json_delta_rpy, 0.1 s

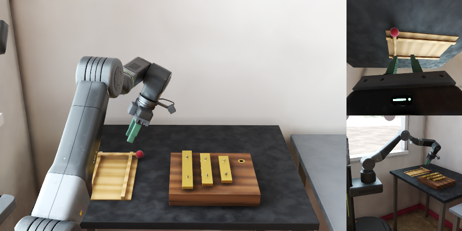R 726 40 909, -18 40 -90, -92 -40 1, 34. Camera -633 -439 1644, 88 21 -42, 23 -97 -1

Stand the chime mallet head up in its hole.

{"arm": {"position": {"x": 5.1, "y": 12.2, "z": -4.8}, "rotation": {"roll": 1.9, "pitch": 0.6, "yaw": -3.3}}}
